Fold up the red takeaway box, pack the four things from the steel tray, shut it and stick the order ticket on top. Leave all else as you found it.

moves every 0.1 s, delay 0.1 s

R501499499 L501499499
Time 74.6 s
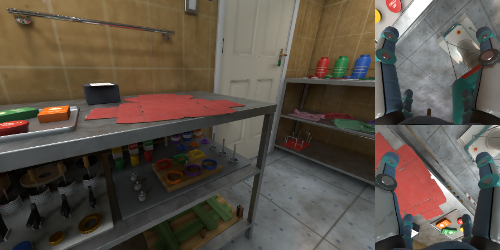C519 R524459343501600500417500445126t500427623i572500623m500572623r428500623e588422314 L446458294501600499583500555126t500573623i573500623m500427623r427500623e409417233 E465519

R501497499 L501497499
R501492499e501503506 L501492499e498499502
R501486499e501501510 L501486499e497496503
R501481499e501495509 L501481499e497491503
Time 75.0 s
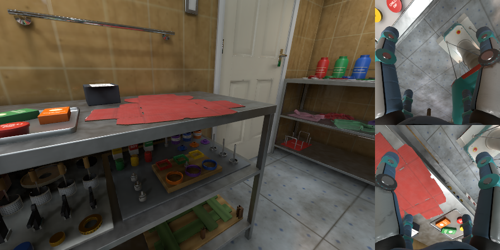C519 R524458343501600499417500445126t500427623i572500623m500572623r428500623e588425316 L446457294501600499583500556126t500573623i573500623m500427623r427500623e409419233 E465519

R501477498501500500500e500490507 L501477498e499487502
R501473498e498488506 L500473498501500501500e501484502
R501472499e497487505 L500472499e502484502
R500476500e498486504 L500476500500500500500e502484501
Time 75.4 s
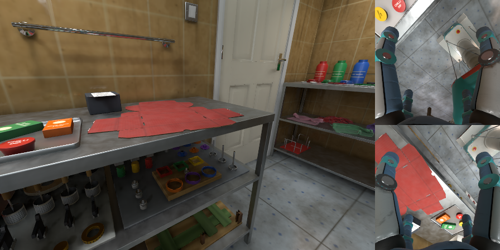C519 R524457343501600500417501444126t500427623i572500623m500572623r428500623e587429319 L446455294500600500583500555126t500573623i573500623m500427623r427500623e409422234 E465519

R500480500e499485503 L500481500e501484501
R500480499e500485502 L501480499e501483501
R500479499e499485502 L501478499e501483501
R500478499e499485503 L501478499e501483500
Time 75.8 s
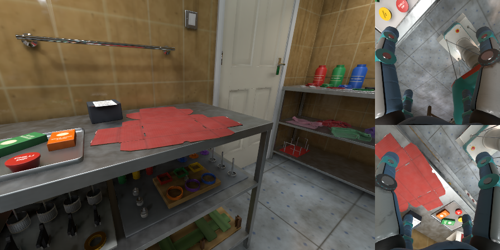C519 R524457343501600500417501445126t500427623i572500623m500572623r428500623e587431320 L446456294500600500583500555126t500573623i573500623m500427623r427500623e410424235 E465519

R500478500e499485503 L500478500e501482500
R501478500e499484502 L500478500e501482500
R501479499e499485502 L501478499e501483501
R500479499e499486503 L501479499e501484501
